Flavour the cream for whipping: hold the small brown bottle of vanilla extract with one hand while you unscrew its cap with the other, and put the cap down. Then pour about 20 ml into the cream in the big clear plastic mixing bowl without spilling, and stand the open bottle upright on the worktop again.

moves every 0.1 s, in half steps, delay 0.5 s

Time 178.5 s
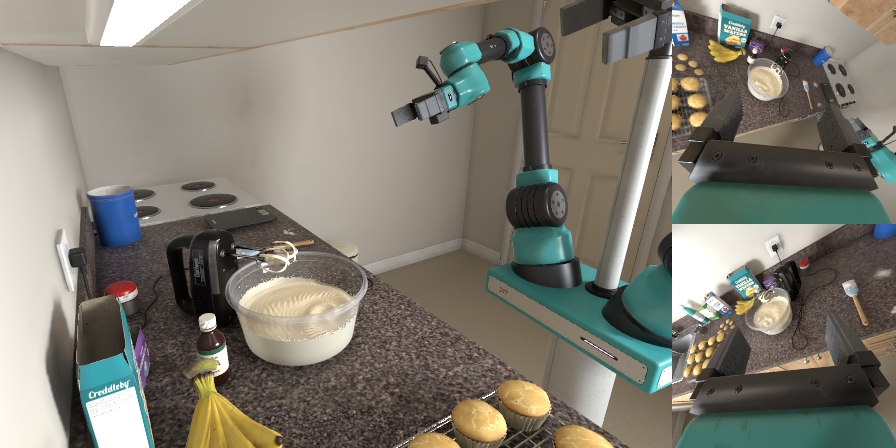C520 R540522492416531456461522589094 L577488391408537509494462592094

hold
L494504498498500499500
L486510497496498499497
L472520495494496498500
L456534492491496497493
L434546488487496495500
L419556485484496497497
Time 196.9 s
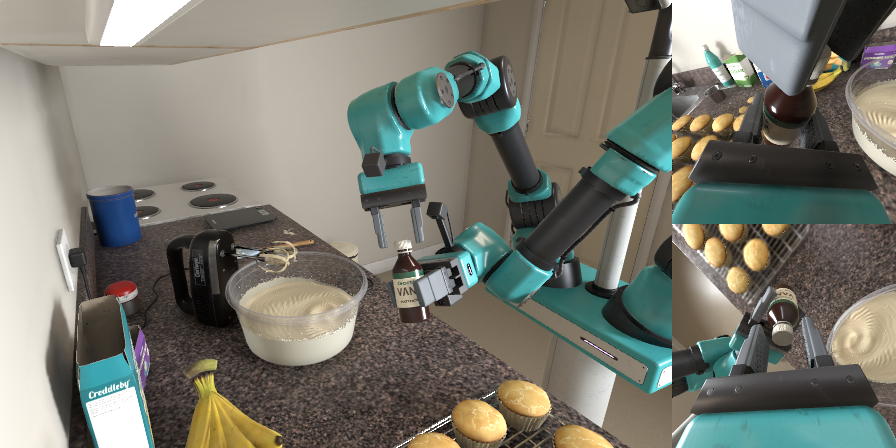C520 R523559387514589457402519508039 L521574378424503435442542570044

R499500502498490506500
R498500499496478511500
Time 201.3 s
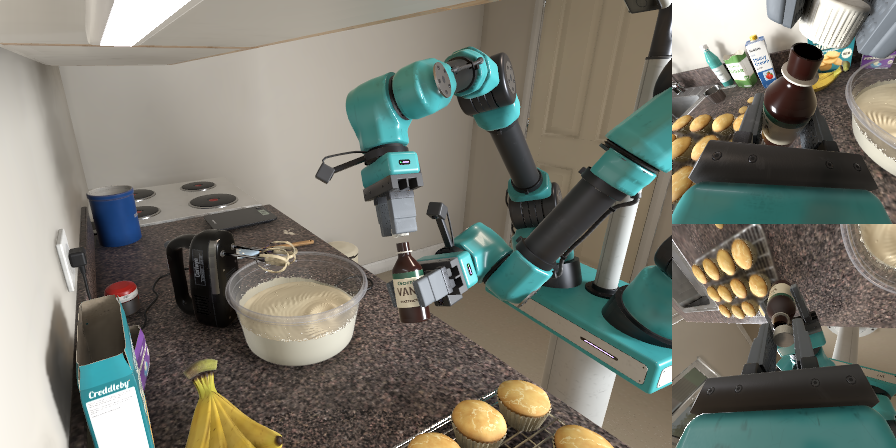C520 R522555391514590458465544583023 L521574378424503435442542570044

R471552615519518500500
R462556605519516500500
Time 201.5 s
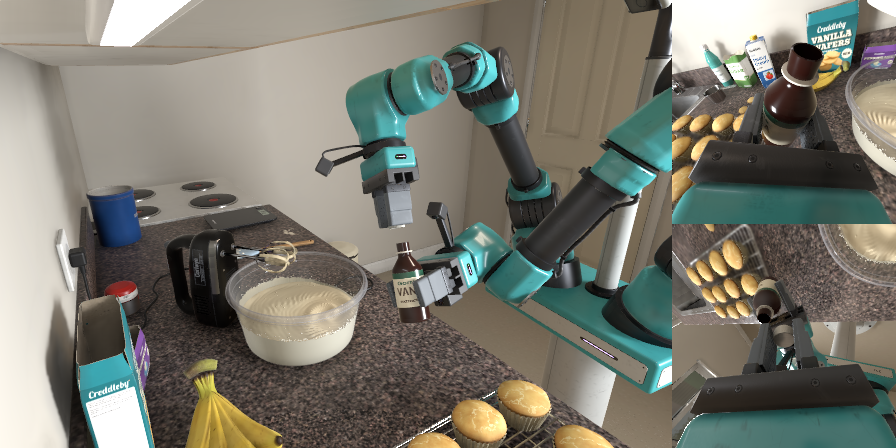C520 R522555399512591460468542585023 L521574378424503435442542570044

R451566600519516500500
R442572596516516501500
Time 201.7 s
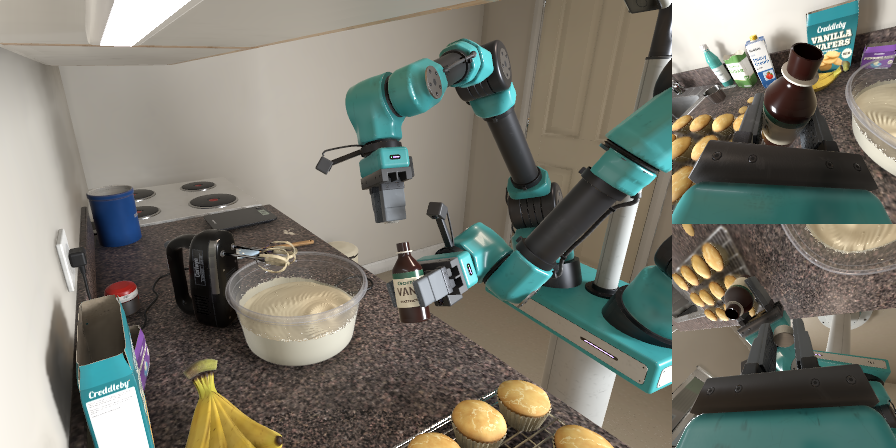C520 R521557411511593465473537589023 L522574378424503435442542570044

R437574593516516503500
R436574590516516503500
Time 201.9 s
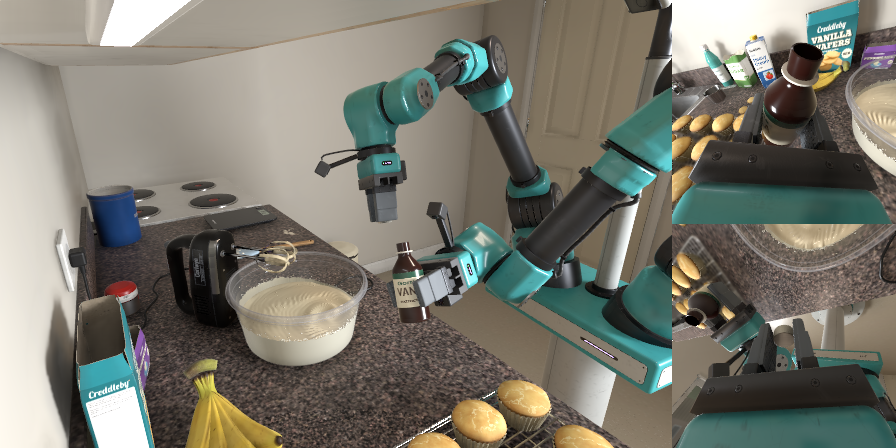C520 R520562424509595470479531593023 L522574377424503435442542570044

R436574590516516503500
R436574590516516503500
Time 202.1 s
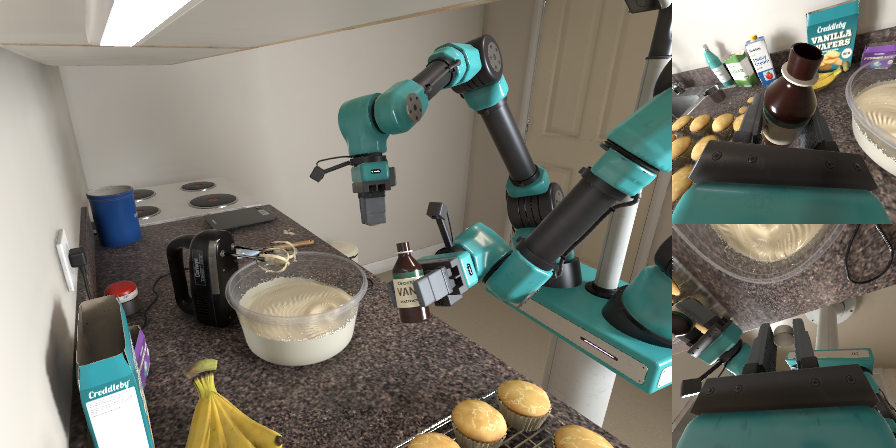C520 R516568435508597476485525596023 L522574377424503435442542570044

R441574579514514503500
R450574567511512504500
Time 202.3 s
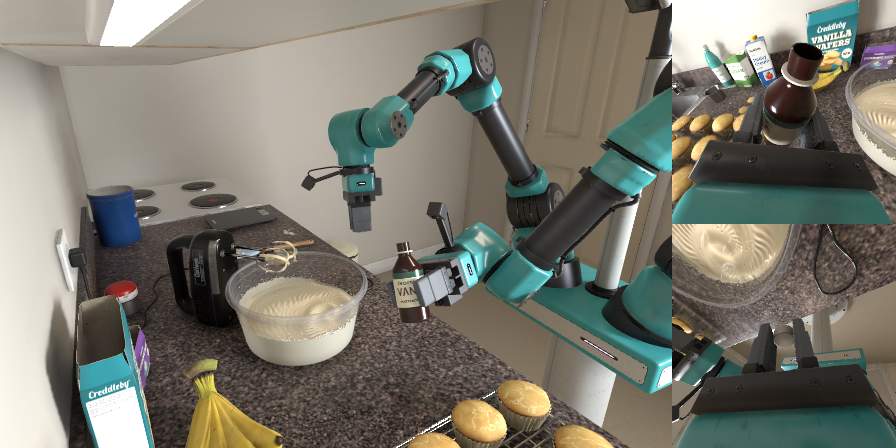C520 R509576446506598482491519598023 L522574378424503435442542570044

R460572554509508503500
R473568537508506503500
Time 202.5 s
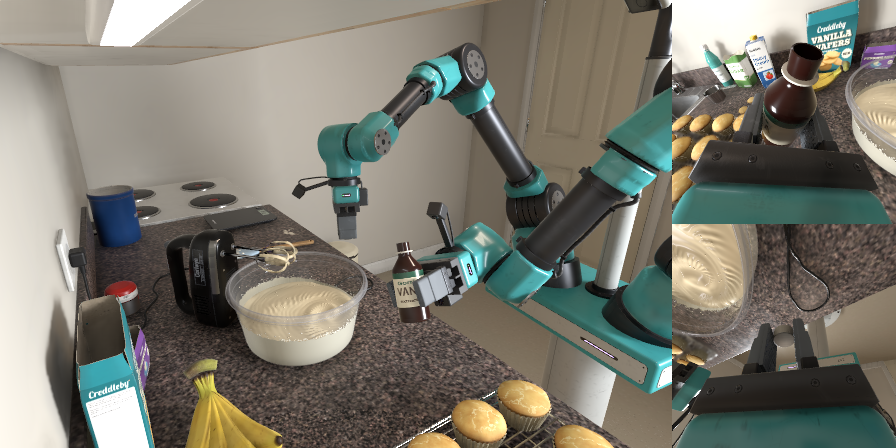C520 R503584455504599487496513599023 L522574378424503435442542570044

R485558518
R496548507501502503500
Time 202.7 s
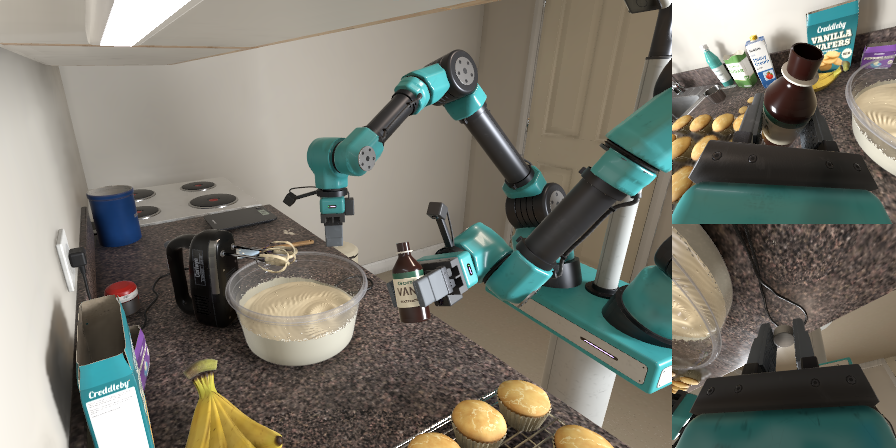C520 R495592465503600492502508600023 L522574378424503435442542570044

R499534502
R500522500
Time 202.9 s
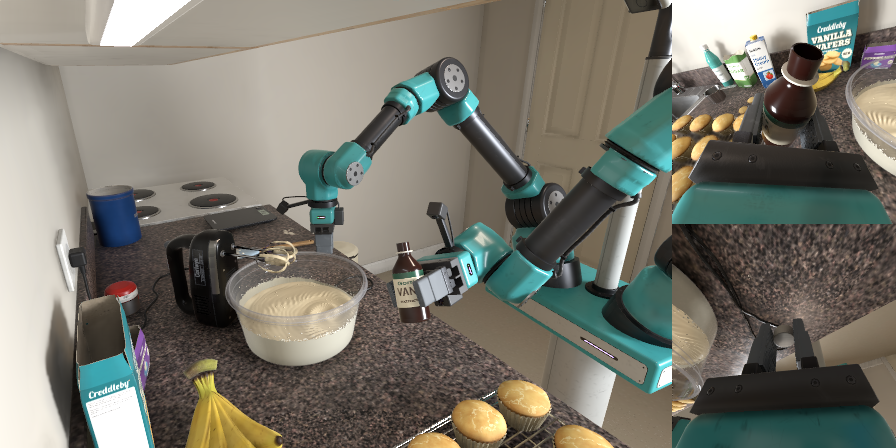C520 R490600473502600496507504600023 L522574378424503435442542570044

R500510500
R500508500
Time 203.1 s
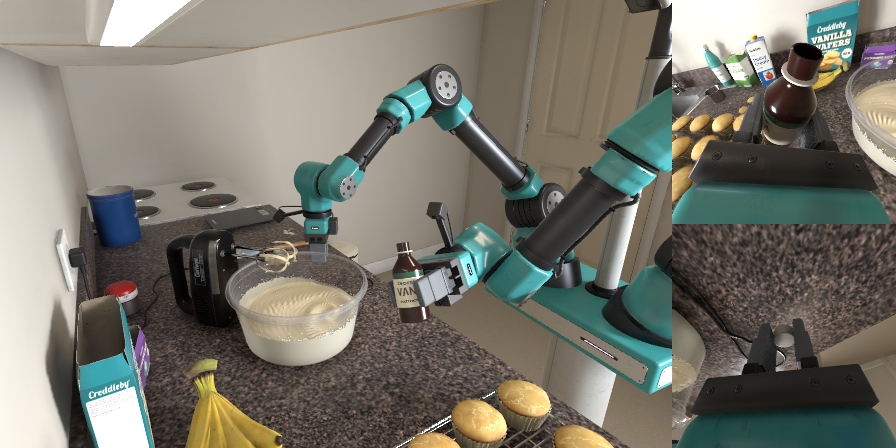C520 R487607477501600499509501600023 L522574378424503435442542570044

hold
hold
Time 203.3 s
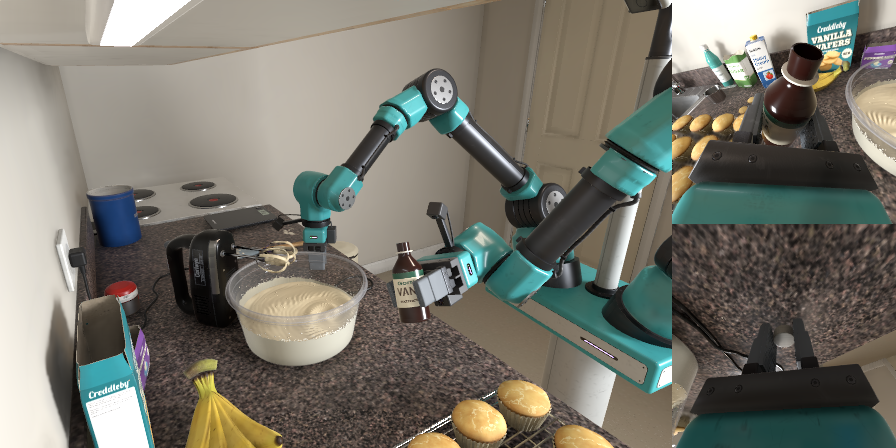C520 R486613478500600500510500600023 L522574378425503435442542570044

R500500500
hold
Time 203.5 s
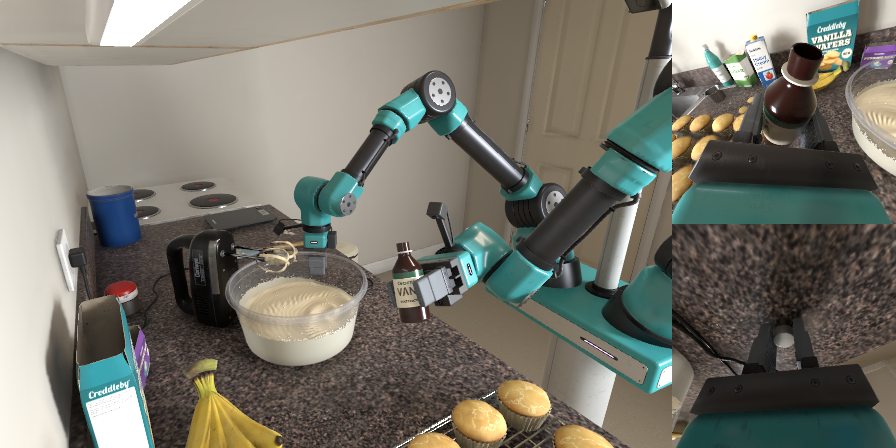C520 R486615478500600500510500600023 L522574378425503435442542570044

hold
hold
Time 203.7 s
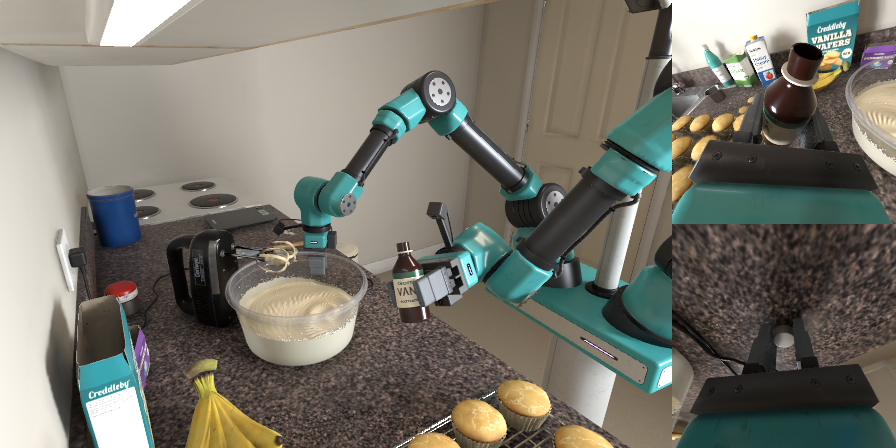C520 R486615478500600500510500600023 L522574378425503435442542570044

hold
hold
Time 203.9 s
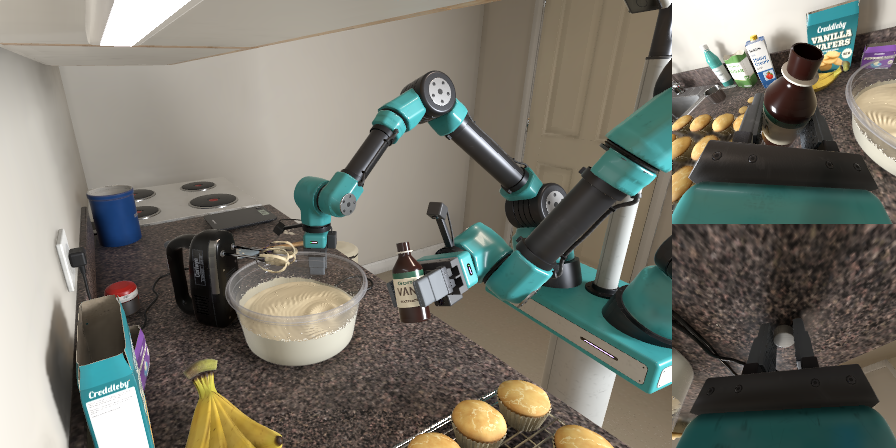C520 R486615478500600500510500600023 L522574378425503435442542570044

hold
hold
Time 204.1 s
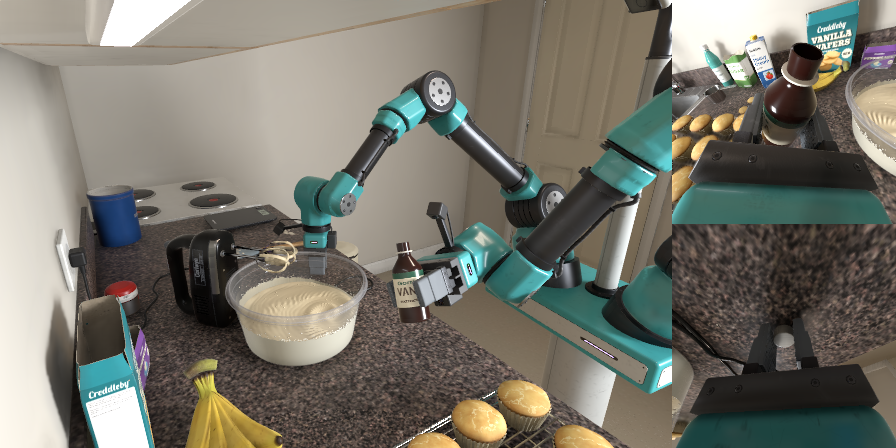C520 R486615478500600500510500600023 L522574378424503435442542570044

R500500500500500500521
hold
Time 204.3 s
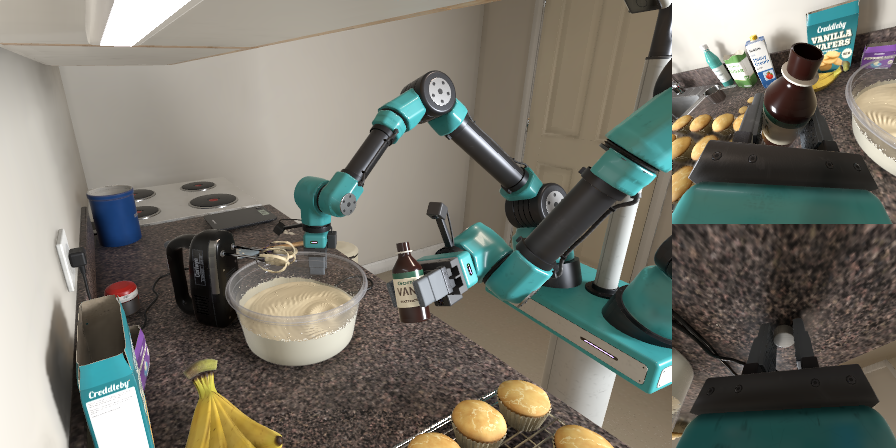C520 R486615478500600500510500600023 L522574378424503435442542570044

hold
hold
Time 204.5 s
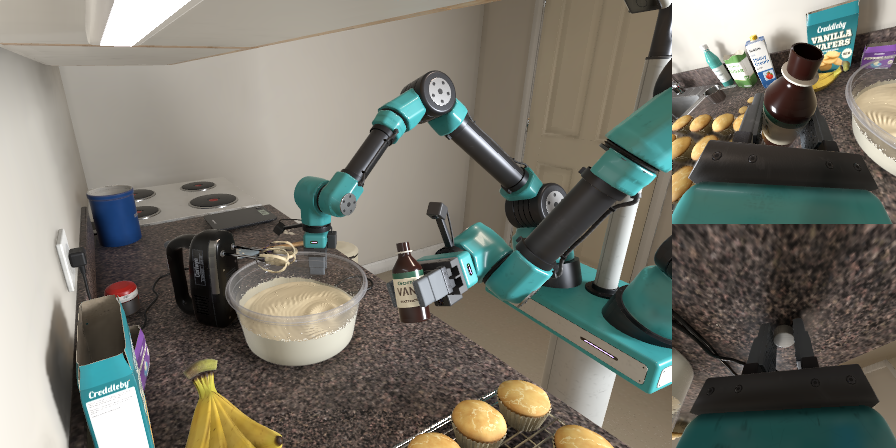C520 R486615478500600500510500600023 L522574378424503435442542570044

hold
hold
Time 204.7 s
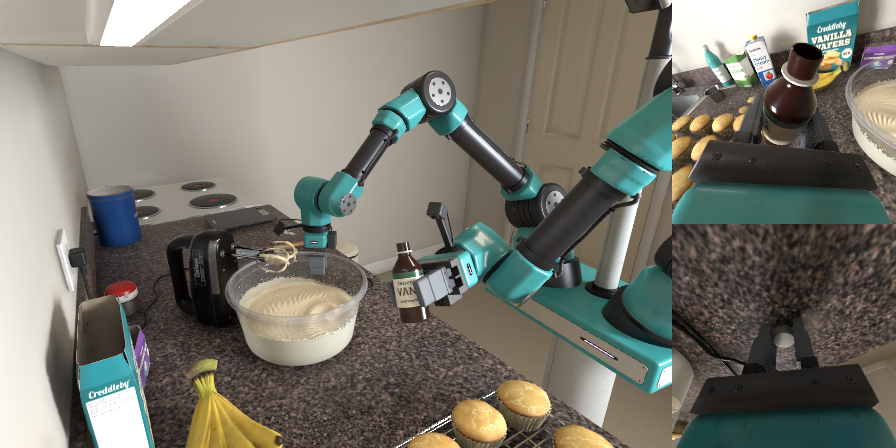C520 R486615478500600500510500600023 L522574378424503435442542570044

R500498500
R500492500 L494496504499500497500
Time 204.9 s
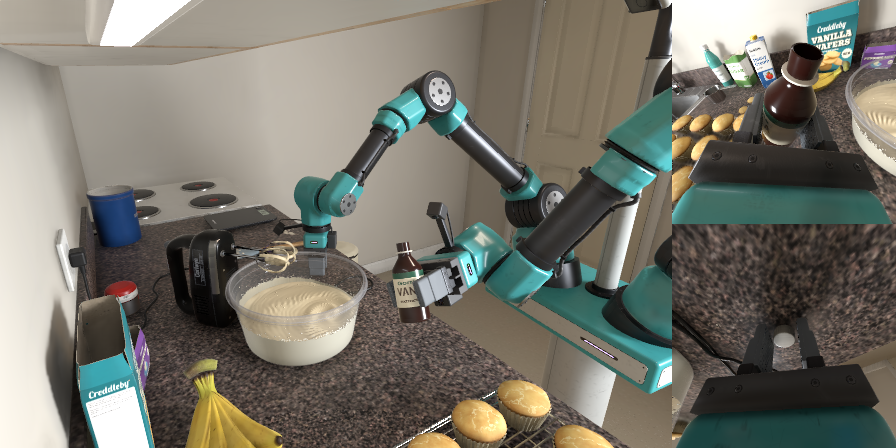C520 R486615478500600500510500600036 L522574378425503435442542570044

R500480500 L484494509498500493500
R502458501498500506500 L471492516495502490500
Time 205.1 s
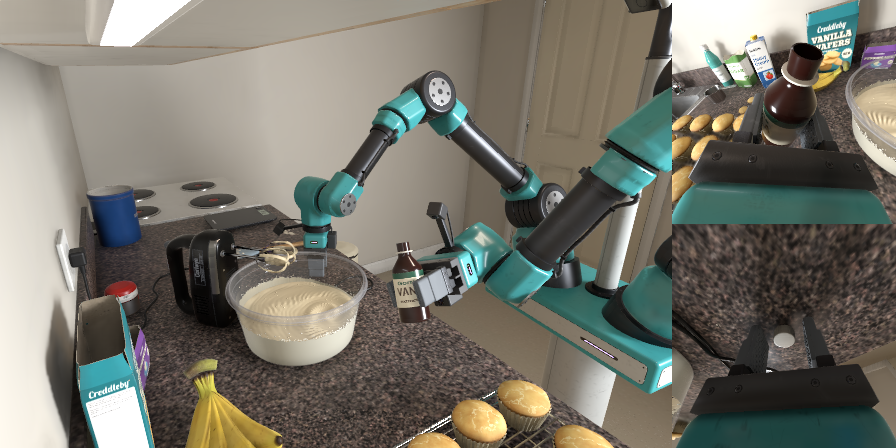C520 R486615478500600500510500600044 L522574378425503435442542570044

R506434500495500515500 L461490523493502485500
R511410504491500527500 L452490528490502480500
R515398505488500536500 L446492534488504475500
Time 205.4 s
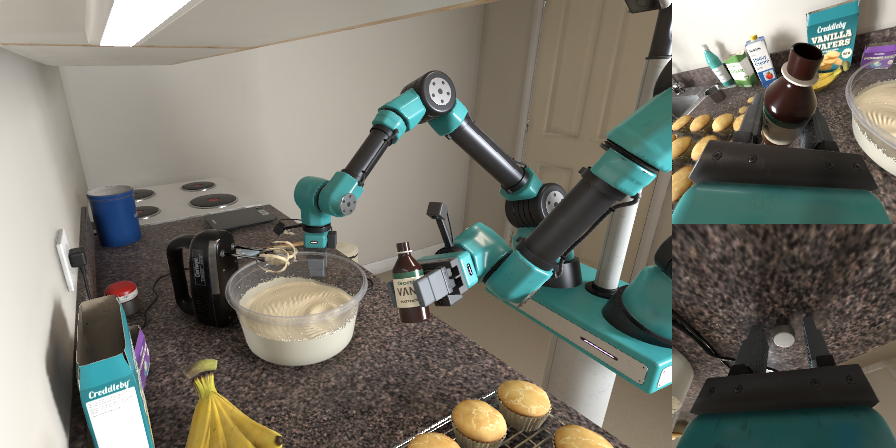C520 R486615478500600500510500600044 L521574378425504434442542569044

R517398506488500540500 L442494535484504471500
R515416505490500537500 L442496533482504471500
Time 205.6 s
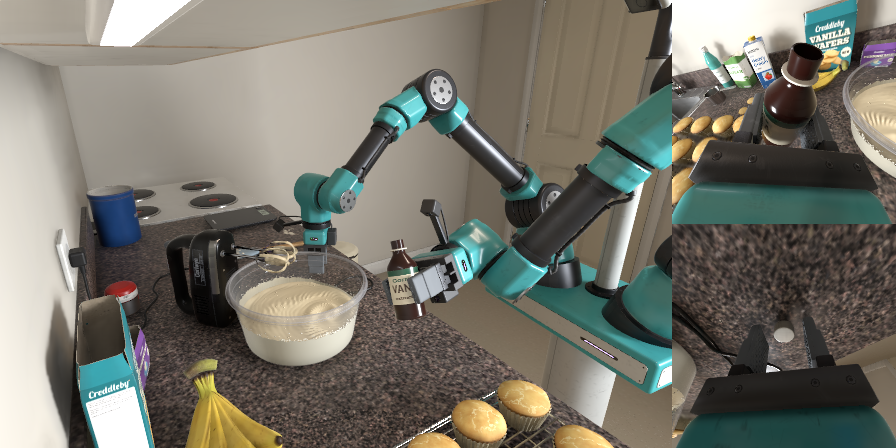C520 R486612478499600500510500600044 L519574379425505435443545569044

R511440504490500528500 L446500534479506470500
R508464501494500517500 L454498529479508470500
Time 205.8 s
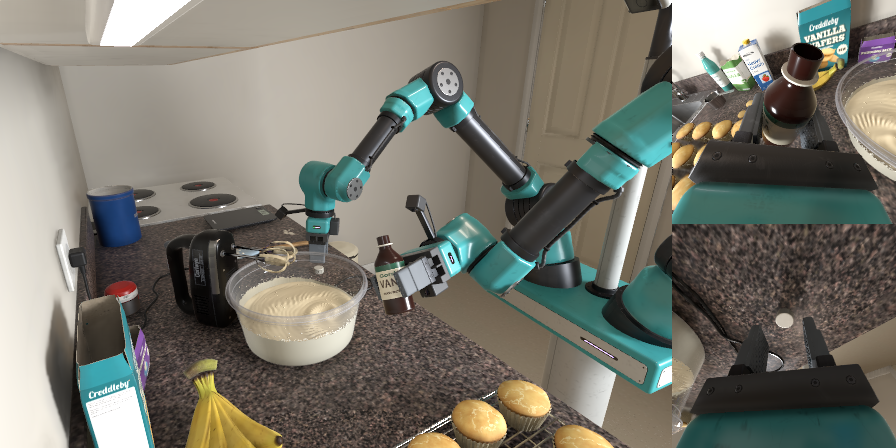C520 R487606478494600498510503599044 L516573381425507435446549568044

R504484501497500509500 L465498522476508471500
L479498512474508472500
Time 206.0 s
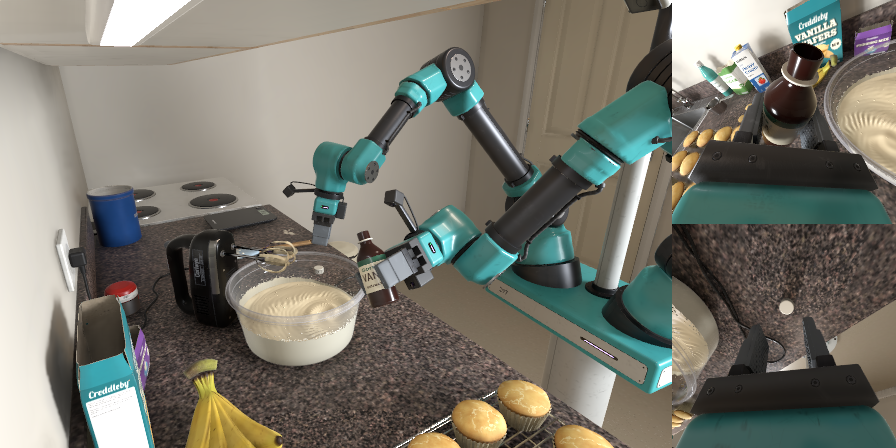C520 R489592479478597493509510599044 L508572385425512435453559566044

L487500508471508473500
L497500501470508475500
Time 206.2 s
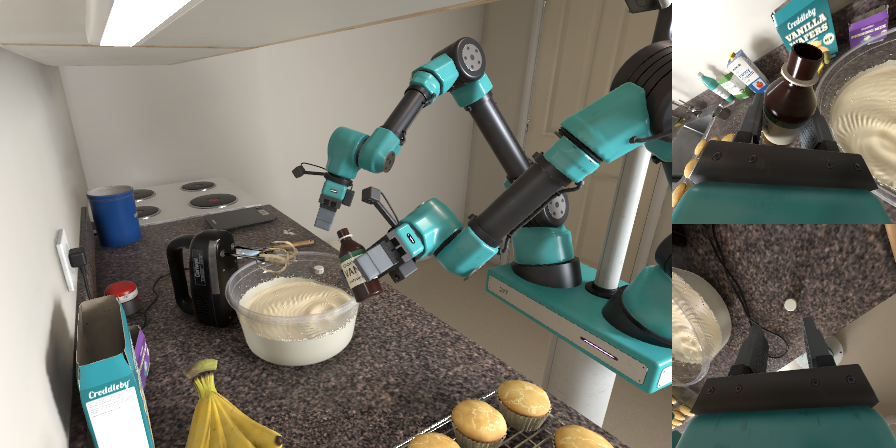C520 R490583479465593489507514599044 L502572389425516435461568562044

L500500500472508476500
L501498498475508479500
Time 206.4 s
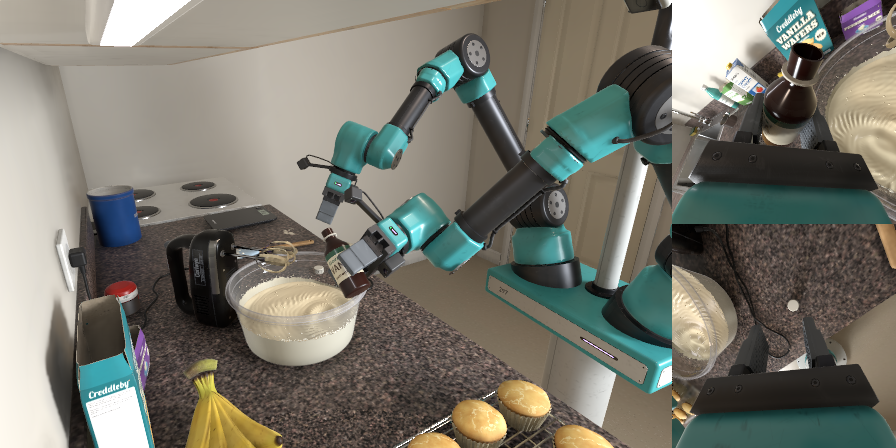C520 R491580479460591488506516598044 L497571391426519436471577557044

L500498500479506482500
L500500500484504486500
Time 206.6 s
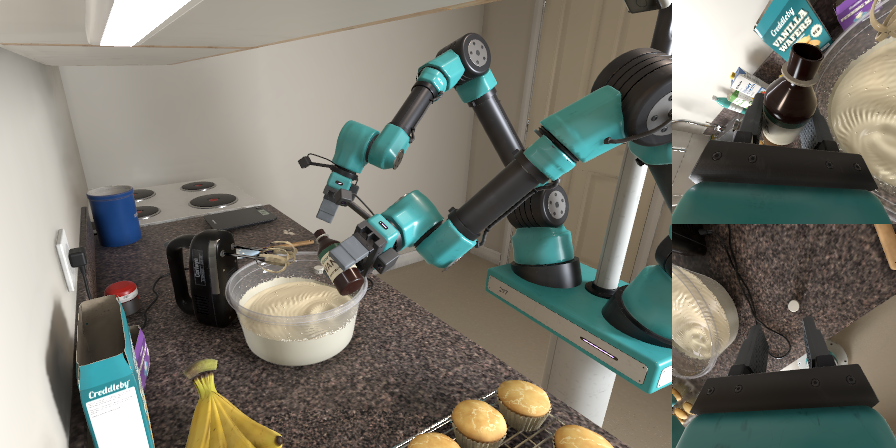C520 R491580480459590487506517598044 L495572393426521436482586549044

L500500500487504489500
L500500500490504492500
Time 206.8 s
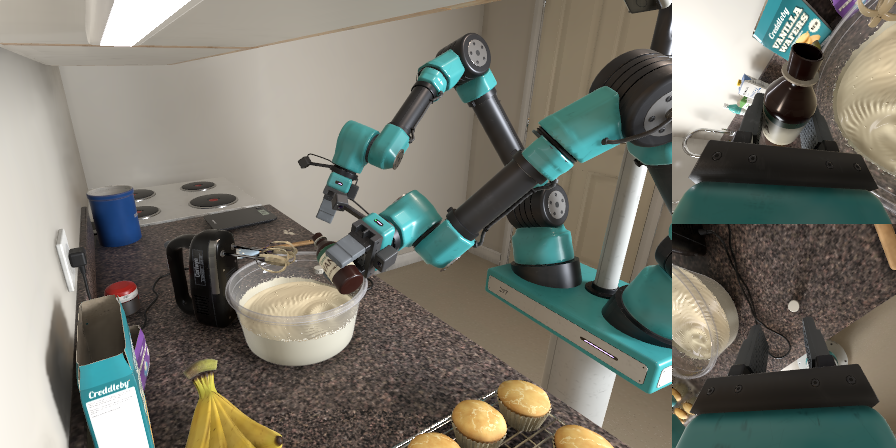C520 R491580480459591487506517598044 L495572393426520436492592539044

L500498500496502494500
L500500500497500497500
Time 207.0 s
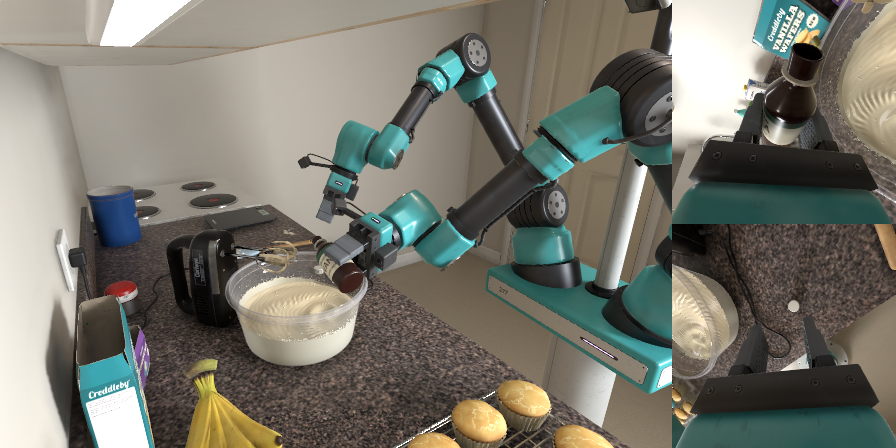C520 R491580480460591487506517598044 L495572393426521436500595531044

hold
L500500500
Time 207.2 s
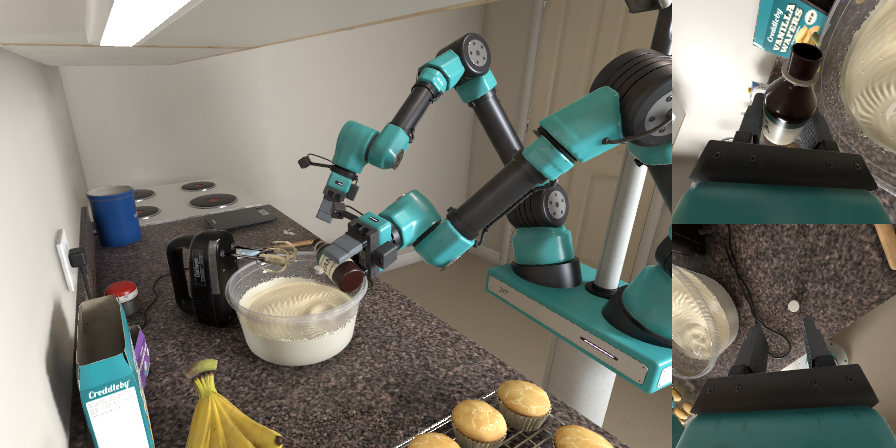C520 R491580480460591487506517598044 L495572393426521436505597525044

hold
hold
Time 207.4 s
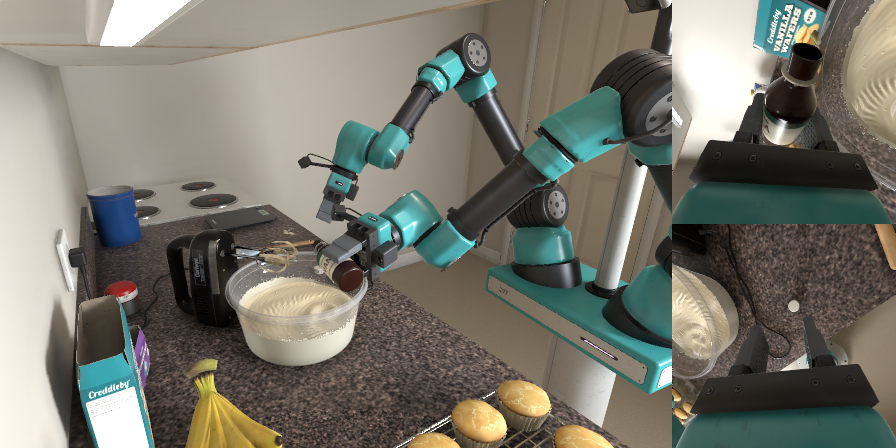C520 R491580480460591487506517598044 L495572393426521436508597522044

hold
hold
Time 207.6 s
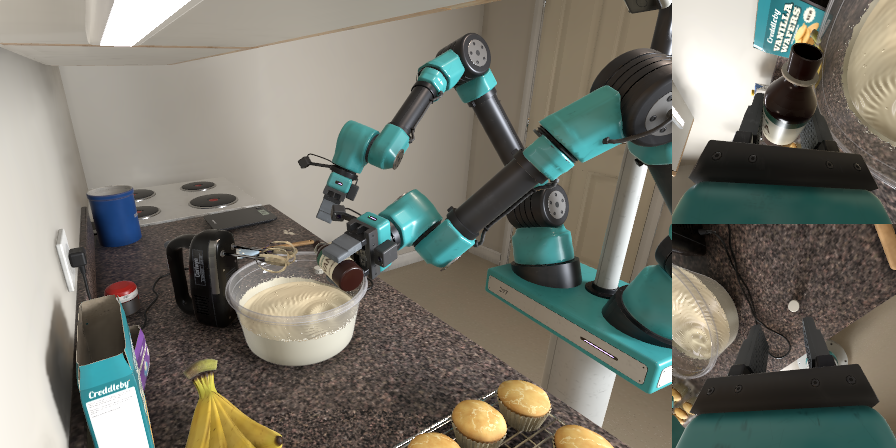C520 R491580480460591487506517598044 L495572393426521436509597521044

hold
L500500500495502496500
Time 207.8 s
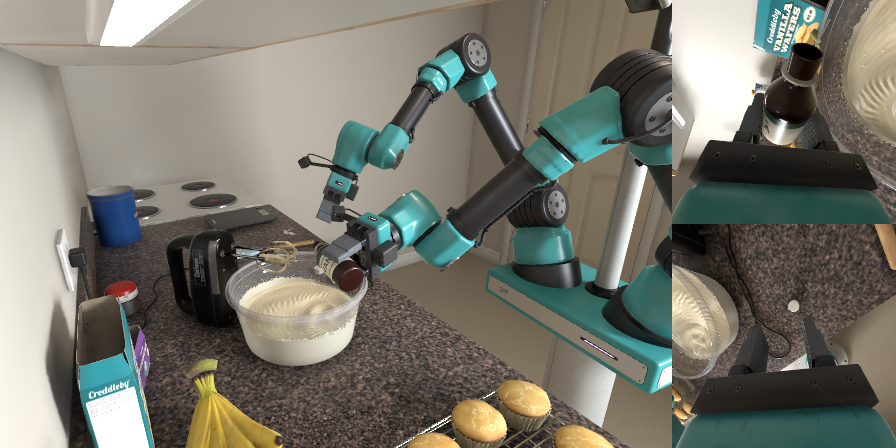C520 R491580480460591487506517598044 L495572393426521436509597521044

L500500500490504492500
L500500500494502494500
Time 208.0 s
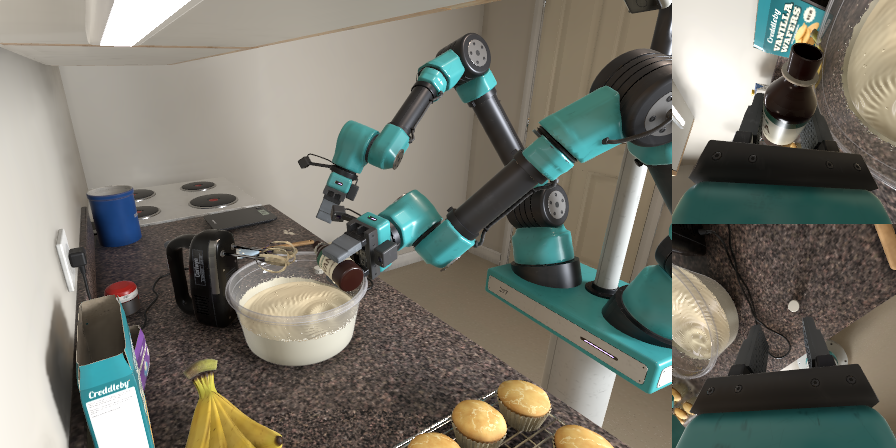C520 R491580480460591487506517598044 L495572393426521436509597521044

hold
hold
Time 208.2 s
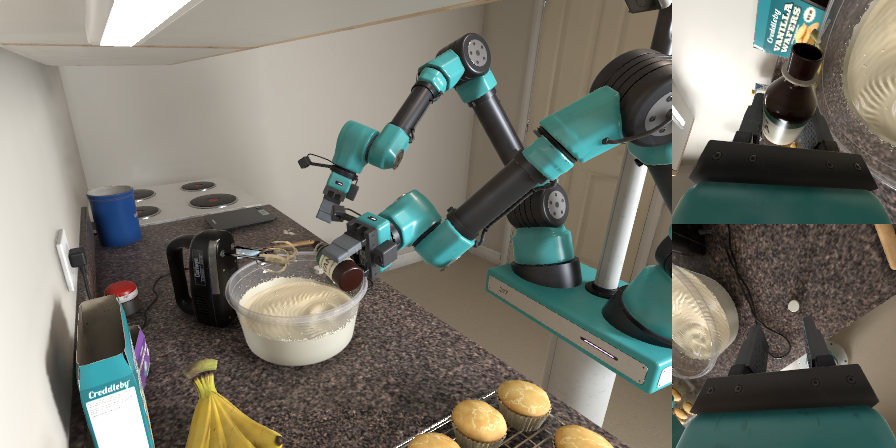C520 R491580480460591487506517598044 L495572393426521436509597521044

hold
hold
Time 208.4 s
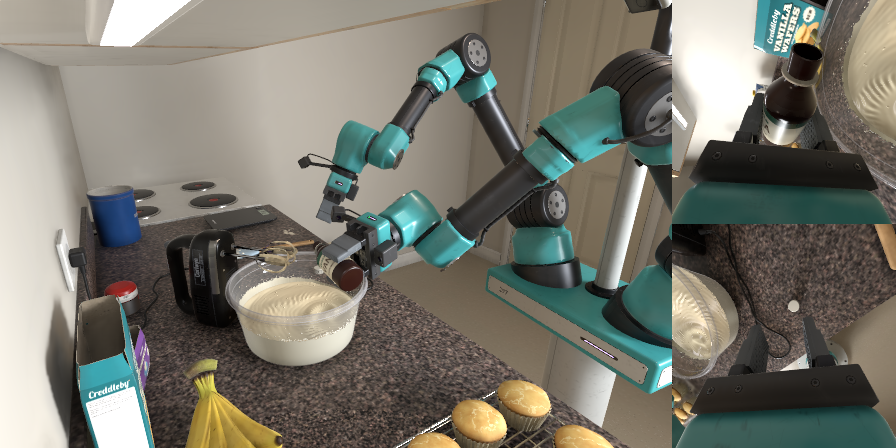C520 R491580480460591487506517598044 L495572393426520436511598518044

hold
L500498500495502496500
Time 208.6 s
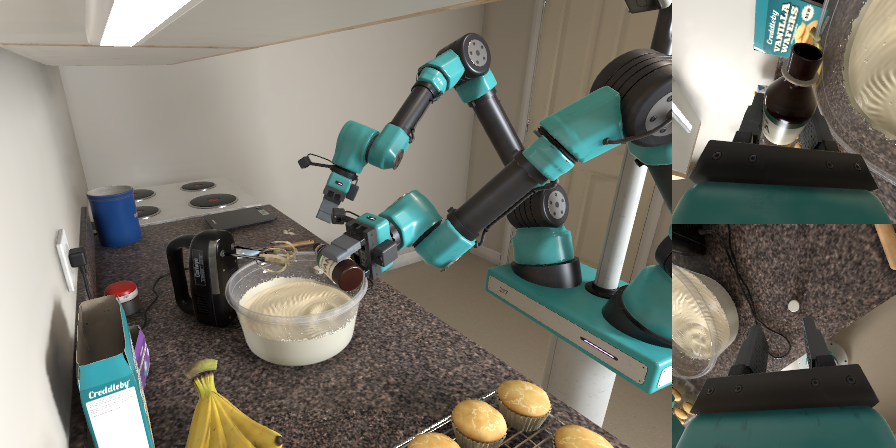C520 R491580480460591487506517598044 L495572393426521436513598517044

L500498500490502492500
hold
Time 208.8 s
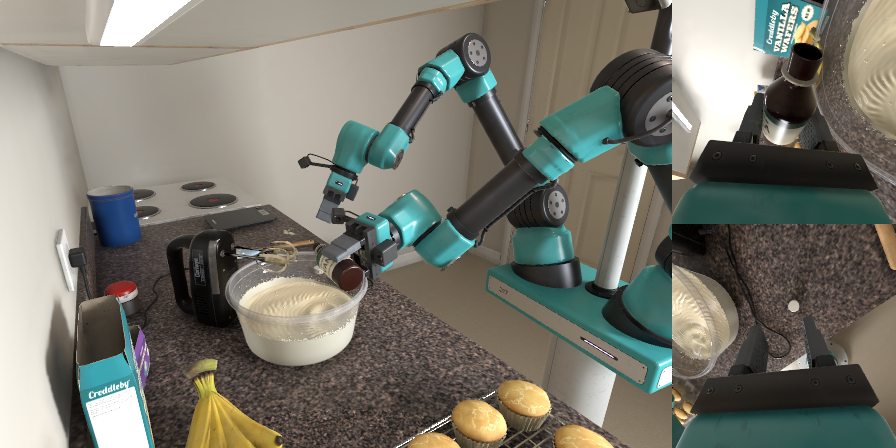C520 R491580480460591487506517598044 L495572393426521436513598517044

hold
hold
